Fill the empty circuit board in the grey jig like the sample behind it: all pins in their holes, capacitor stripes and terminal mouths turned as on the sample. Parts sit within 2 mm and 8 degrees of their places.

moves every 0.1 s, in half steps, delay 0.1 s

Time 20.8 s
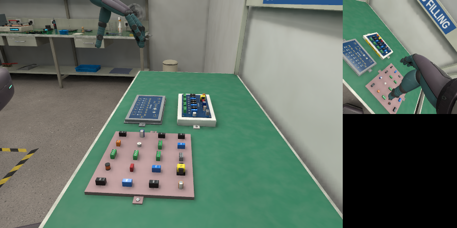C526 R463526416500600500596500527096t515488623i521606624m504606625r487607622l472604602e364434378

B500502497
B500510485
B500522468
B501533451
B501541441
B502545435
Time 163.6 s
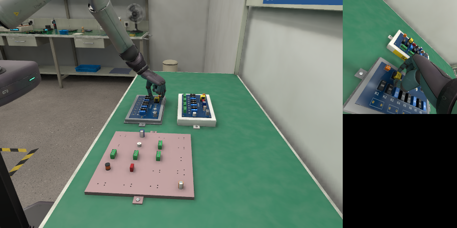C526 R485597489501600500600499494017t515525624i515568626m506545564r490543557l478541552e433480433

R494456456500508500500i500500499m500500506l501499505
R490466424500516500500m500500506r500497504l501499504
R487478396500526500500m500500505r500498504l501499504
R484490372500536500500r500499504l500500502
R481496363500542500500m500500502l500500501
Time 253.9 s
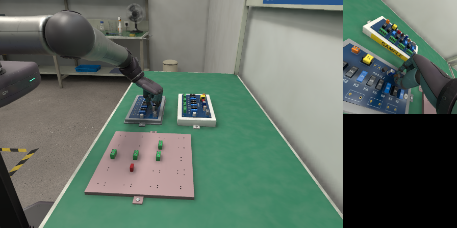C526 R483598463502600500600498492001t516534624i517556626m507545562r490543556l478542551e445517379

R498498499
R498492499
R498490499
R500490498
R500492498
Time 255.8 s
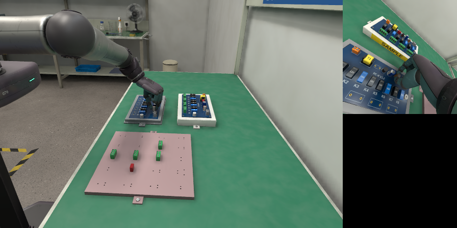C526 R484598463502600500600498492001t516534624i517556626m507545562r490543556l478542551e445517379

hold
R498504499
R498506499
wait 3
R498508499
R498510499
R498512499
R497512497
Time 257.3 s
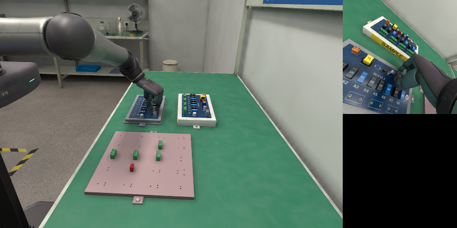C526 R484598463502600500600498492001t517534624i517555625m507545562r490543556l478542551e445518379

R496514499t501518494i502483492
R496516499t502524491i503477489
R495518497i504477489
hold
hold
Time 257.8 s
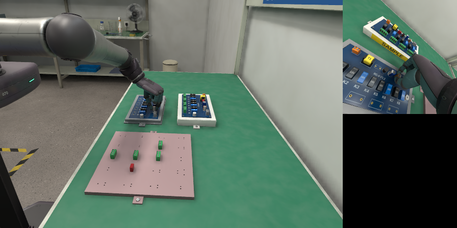C526 R484599463502600501600498492001t516534624i516555625m507545562r490543556l478542551e445519379

R497510497t502523491i504479490
R495502497t501520493i503482492
R495498497t501517494i503484493
R495496497t501515495i503486494
R497494497t501514496i502487495
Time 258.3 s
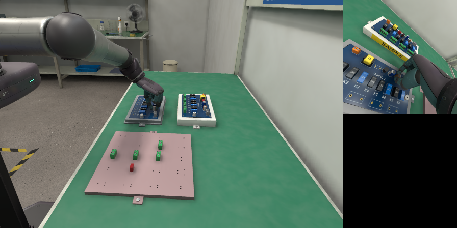C526 R484598463502600500600498492001t516534624i516556625m507545562r490543556l478542551e445518379

R497494497t501513496
R500494498i501488496
R501496498t501512496
Ri502488496
R501498498
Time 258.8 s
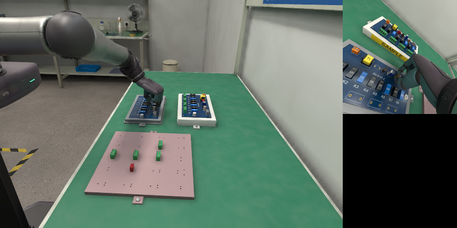C526 R484598463502600500600498492002t515534624i516556625m507545562r490543556l478542551e445517379

hold
Rt501511497
hold
hold
R498502500i502489496
R498506500
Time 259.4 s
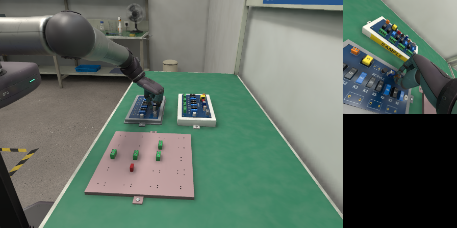C526 R484598463502600500600498492002t515533624i516556625m507545562r490543556l478542551e445517379

hold
hold
hold
Rt501509498i501492497
Rt502507498i501494498m500500501l500500501
Rt501505498i500495498m500500502r500500501
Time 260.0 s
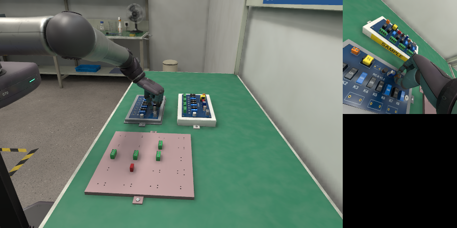C526 R484598463502600500600498492002t515533624i516556625m507545562r490543556l478542551e445518379

Rt501504499i500496499m500499503r500500502l501499502
Rm500499503r500499503l501499503
Rt501503499i500497499m500499503r500499503l501499503
Rm500500503r500499503
Rt501503500m500500503l501499502
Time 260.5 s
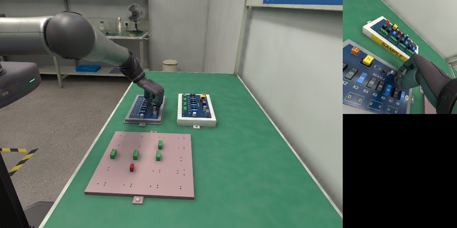C526 R484598463502600500600498492002t515533624i516557626m507544566r490542559l478541554e445518380

Rt501504499i501495498r500500502
Rt501509498i501491497r500500501
Rt502512496i502489496m500500497r500501498l500501498
hold
Rm500500497r500501497
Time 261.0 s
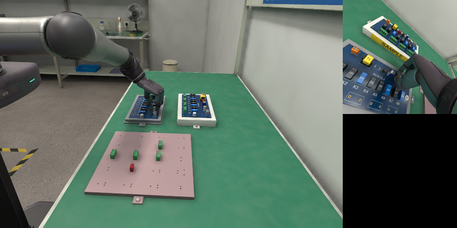C526 R484598463502600500600498492001t516533624i516556625m507544568r490541561l479540555e445518380

Rt501511497m500500497r500501497l500501498
hold
hold
R498498499m500501498r500500499l500500499
R498496499
hold
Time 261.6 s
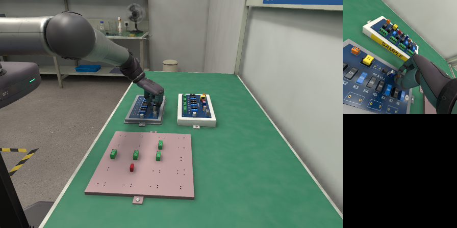C526 R484598463502600500600498492001t516533624i516556625m507544564r490543557l478542552e445518379

R500494498
hold
hold
hold
hold
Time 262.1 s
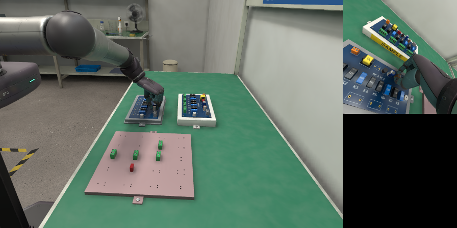C526 R484598463502600500600498492002t516533624i516556625m507545562r490543556l478542551e445517379

hold
R498498499
hold
hold
R495498497
R495500497
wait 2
R498502499
R498504499
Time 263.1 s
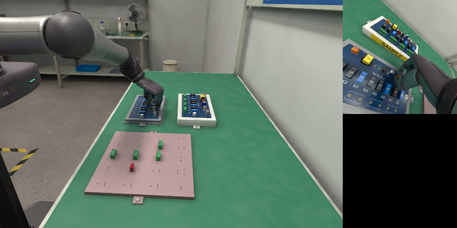C526 R484598463502600500600498492002t516533624i516556625m507545562r490543556l478542551e445517379

R498506499
R498506499
hold
R498502499
hold
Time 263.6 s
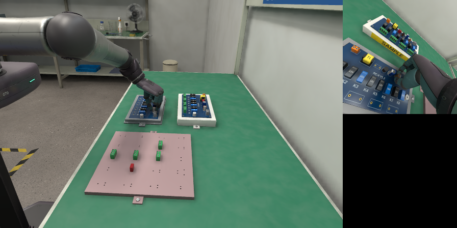C526 R484599463502600500600498492002t516533624i516556625m507545562r490543556l478542551e445518379

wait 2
R498502499t502514496i502486495
R498506499t502515495
R498508499i503485494r500501499
R498508499
R498508499
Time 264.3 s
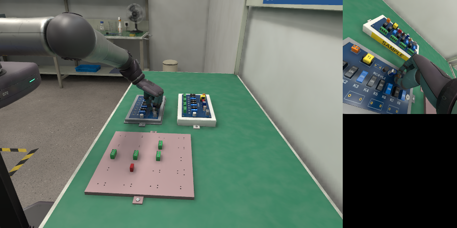C526 R484600463502600500600498492001t516534624i516555625m507545562r490543556l478542551e445518380

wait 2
R500502498t501508498i500493497
R500498498t500499500i499500500
Rt500498500i500502500
R497494497t500496500i500504500
R497484497t500496500e499498494
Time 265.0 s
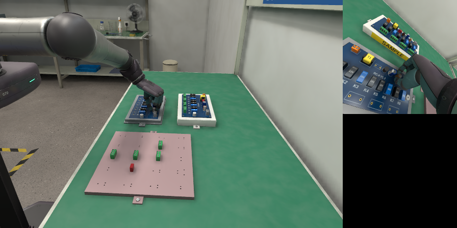C526 R484600463502600500600498492004t516532624i517557625m507545562r490543556l478542551e445518380

R497468495t500497500i500503500e497490495
R495454481t499500500i499504500m500499505r500499502l500500502e491476480
R493446461t500501500i499504500m500498507r500498506l500500503e482464461
R490454424m500498508r500498504l501499503e468464427
R486472392i499502500m500498504r500498506l501498505e453472400
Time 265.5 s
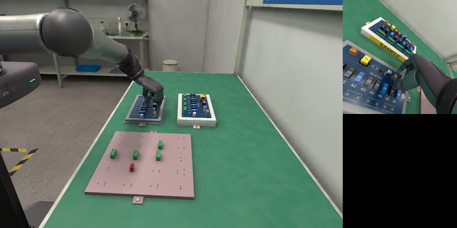C526 R483594461502600500600498492009t515529624i516562625m507543567r490542558l478541553e444515377

R484486366m499500502r500499505l501499503e436476382
R481494354m499500502l500500503e422474373
R480498348500498500500r500500502l500500502e410476376
R480498348m500501502r500500501e402474384
R479500347499498502500e393474390
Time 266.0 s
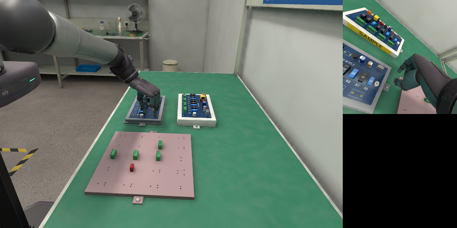C526 R481591436502600500600498492009t515529624i516564625m506542572r490540565l478540558e431509355

R482498348e387472400
R482498348m500501501l501499501e381472409
R480498348e375470417
R480500348500498500500e377468433
R480500350e377466443
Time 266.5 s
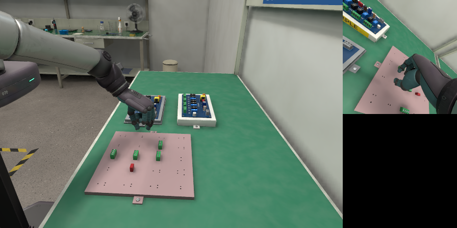C526 R477591403501600500600499493009t515529624i516565625m506544574r490540566l479539560e404503332

R482498358500498500500e389466459
R484502372e404472470
R486512399e431486480
R490522424e455500486
R493528454e477514489
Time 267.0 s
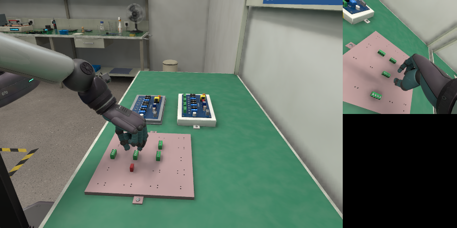C526 R474591379501600500600499494009t515529624i516565625m506544574r490540566l479539560e388498326

R497526478e492520492
R498520492e499518494
R500512498e501516496
hold
hold
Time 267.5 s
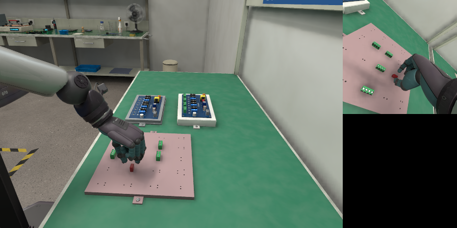C526 R474596373501600500600499494009t515529624i516565625m506544574r490540566l479539560e385501324

hold
hold
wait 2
R497498505
hold
hold
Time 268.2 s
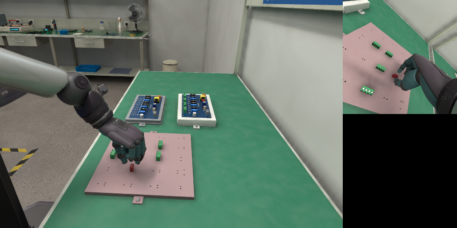C526 R474596373501600500600499494009t515529624i516565625m506544574r490540566l479539560e385501324

hold
hold
R499514502t500504500i500497500
R499526502
R499528502t500504500i500497500
R498520500t499504500i500496500
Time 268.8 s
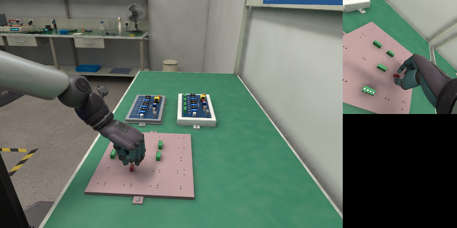C526 R474599374501600500600499494005t516533624i516562625m506544574r490540566l479539560e386503324

hold
Rt499504500i500496500
Rt500504500i500496500
Rt500502500i500496500
Rt501503499i501497499
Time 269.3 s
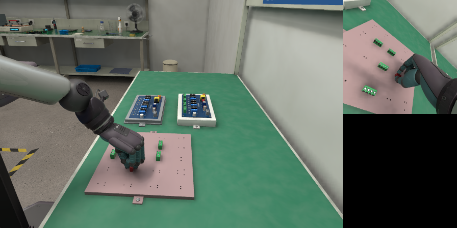C526 R474601374501600500600499494000t515537625i516558626m506544574r490540566l479539560e386505323

Rt501507497i501493497m500500498r500500498l500501498
Rt502511496i502490496m500500497r500500497l500500497
Rt501510496m500500497r500500497l501500497
Rt501510497m500500497r500500497l501500497
Rm500500497r500500497
R498496500i501490496m500500497r500500497l500500498
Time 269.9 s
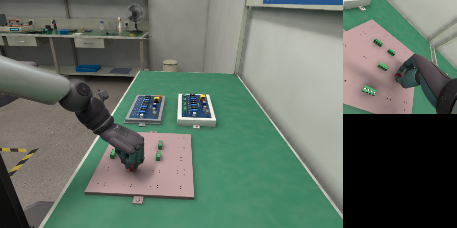C526 R474601373501600500600499494000t515538624i516557625m506544571r490540562l479539556e386505323

R499486502m500500497r500500497l500500498
R499470504e497474505
R500450518m500500497r500501497l500501498e503458512
R501438537e510454516
R505444573m500500497e536468520
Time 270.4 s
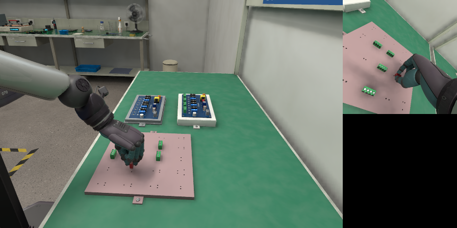C526 R474597374501600500600499494000t515538624i516557625m506544566r491540558l479540553e386502324

R507458605r499501499l500501499e564490528
R510476633e590510534
R510488646e610524546
R512494653m500501499r500502499l500501499e621532557
R512498653e623532567
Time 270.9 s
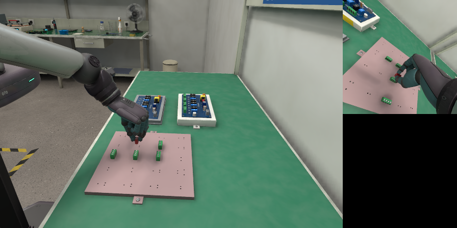C526 R476589397501600500600499494000t515538624i516557625m507544563r490542556l478541551e403501332

R512498653500502498500e624530581
R510500654e624532596
R511500656e618530605
R511500656e610528615
R512498653500502498500e599524622
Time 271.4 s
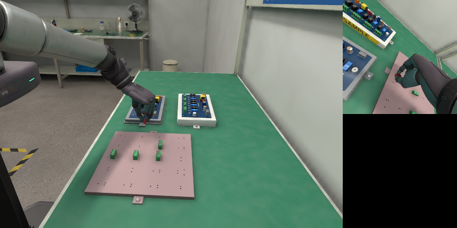C526 R479589424501600500600499493000t515538624i516557625m507545563r490543556l478542551e423506345

R510498654e591526630
R510498654e580524637
R510498654e570526635
R512500651501500498500e558524636
R510500646e546524639
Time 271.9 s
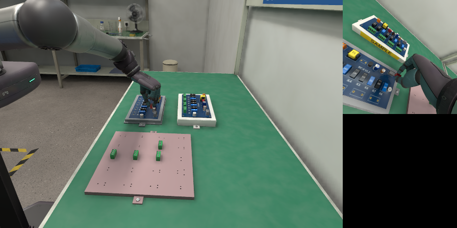C526 R482589455502600499600498492000t515538624i516557625m507545563r490543556l478542551e441511371

R509508630e534526625
R505516608e524528607
R504528569e514526575
R501536537e508526541
R499534513e503522522
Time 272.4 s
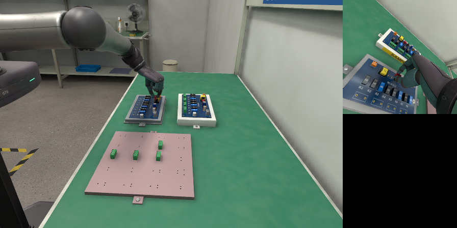C526 R484592479502600500600498492000t515538624i516557625m507545563r490543556l478542551e448516394

R499524502e502520508
R498516499500502500500e501514504
hold
R500504498
hold
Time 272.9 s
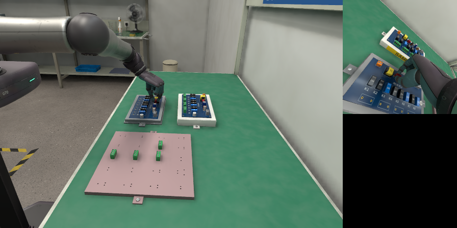C526 R484597481502600500600498492000t515538624i516557625m507545563r490543556l478542551e448519397

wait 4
R497498497
R499496494
hold
hold
hold
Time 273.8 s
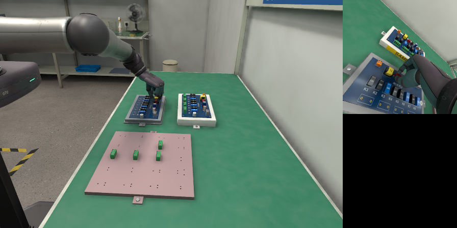C526 R484597481502600500600498491000t515538624i516557625m507545563r490543556l478542551e448519396

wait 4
R498500499
R498502499
R496506499
R498506499
R498506499
R498506499
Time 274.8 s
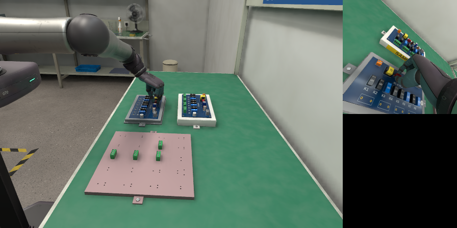C526 R484598481502600500600498491000t515538624i516557625m507545563r490543556l478542551e448519396

R498504499
hold
hold
hold
R498504499t502517494i503485495l500500501
R498508499t502521491i504481492
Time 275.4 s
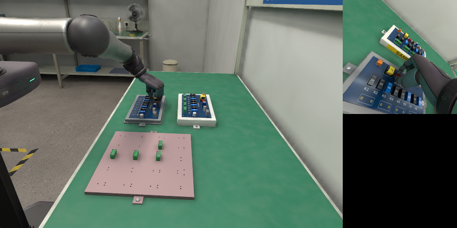C526 R484599481502600500600498491000t515538624i516557625m507545563r490543556l478542551e448520397

R498510499t502521491i504480491
R500510498i500479490l501500500
hold
R499508496t505521491i503480491
hold
hold
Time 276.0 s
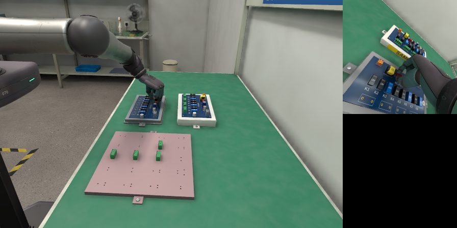C526 R484600481503600500600497491000t514539623i518556625m507545563r490543556l478542551e448520397

hold
R497504497t502511496i500490496
R497500497t499500500i499500500
R497498497t500498500i500502500
R497496497t500496500i500504500
R497484497t501492500i500507500m500500502r500499502l500499501
R497470497t501492500i499508500m500499506r500497504l501498505
R494454485i498505500r500499505l500499503
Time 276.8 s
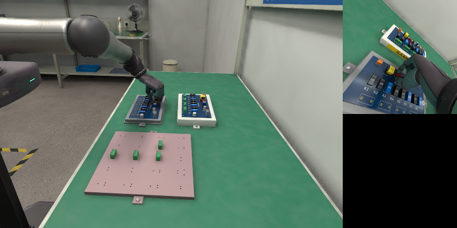C526 R484599481502600500600498491004t514534624i517561625m507545563r490543556l478542551e448520397

R490446465m500500506r500499503l501497503e493470463
R480456433m500500505r500500502l501498503e487470427
R470472402500498500500t500500501m500499504r500500502e478478402
R464488377m500499503r500500502l500500502e468476384
R461496365r500500502e457476375
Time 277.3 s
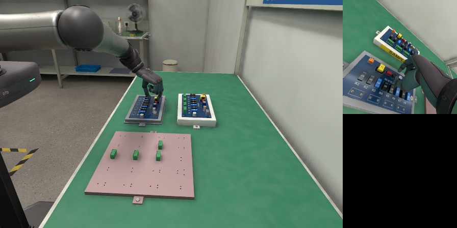C526 R482591472503600500600497492012t515528624i516566625m507544572r490541562l479538557e447514387

R458498360r500500502l500500501e448476369
R457498358500498502500r500500502l500500501e436478369
R457498358r500500502l500500501e425476370
R457500358l500501501e414474373
R457500358r500499501e403472377
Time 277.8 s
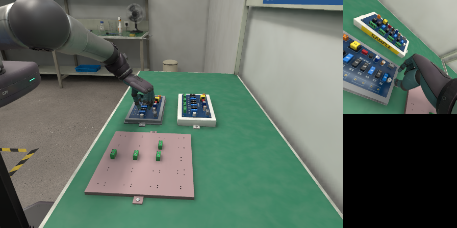C526 R474591445502600500600498493011t515528625i516566625m507543574r490541565l478538559e436510362

R457498358499498502500e392470384
R457498358e381468391
R458498360e370466398
R458500360500500502500e361464408
R459500364500500502500e358464423
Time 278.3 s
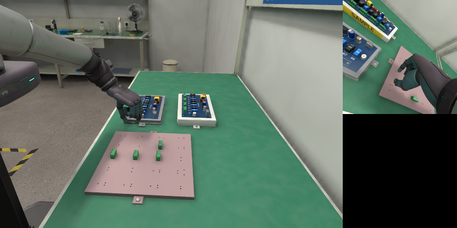C526 R466591417501600500600499494011t515528625i516566625m507543574r490540566l478539559e415504339

R461500374e364464438
R465504387e378470453
R473514414500498500500e408486467
R481526437e439504478
R487528464e468516485
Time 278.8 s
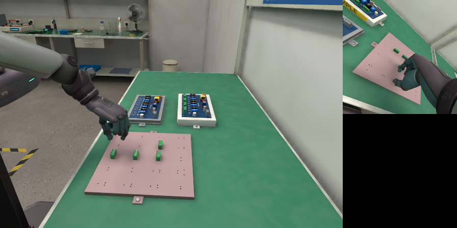C526 R459592393501600500600499494011t515528625i516566625m507543574r490540566l478539559e389498326

R494524483e487518491
R497518495e501516498
Re504512499
R498506500
hold
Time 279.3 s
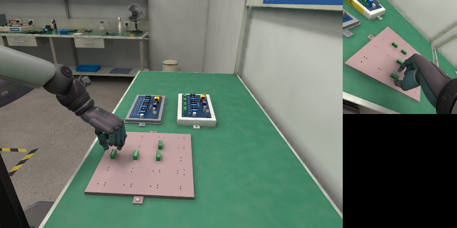C526 R458596388500600500600500495011t515528625i516566625m507543574r490540566l478539559e385500324

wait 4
R499500502
R499500504
hold
hold
hold
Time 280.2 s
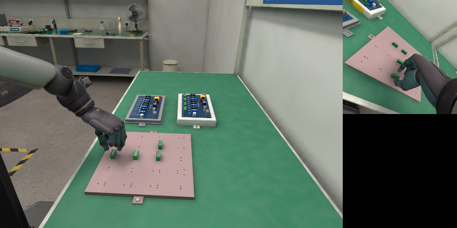C526 R458597388500600500600500495011t515528625i516566625m507543574r490540566l478539559e386501324

R497512503t500505500i499497501
R497524503
R497526503t500505500i500495500
R498520500t500505500i501493500
Rt500505500i501493500
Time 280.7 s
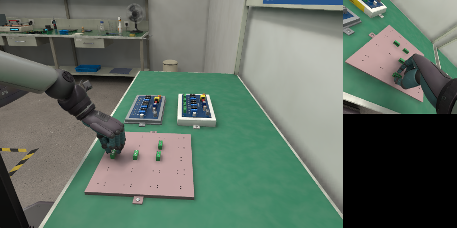C526 R458600389500600500600500495003t515534625i515561626m507543574r490540566l478539559e387504324

Rt500505500i501493500
Rt501503499i501495498
Rt501507497i501492496m500500499r500501498l501500499
Rt501512495i502488495m500500497r500500497l501500497
Rr500500497
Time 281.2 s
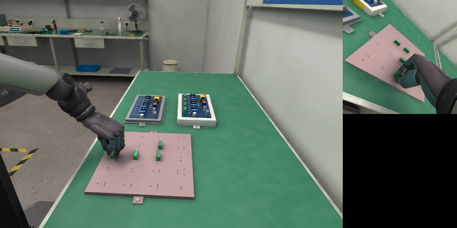C526 R458601389500600500600500495000t515535624i516558625m507543573r490540565l479539559e387505324

Rm500500497r500500497l501500497
Rm500500497r500500497
R498496500m500500497r500500497l500500498
R498484500e497488503
R499470504m500500497r500500497l500500498e495476503
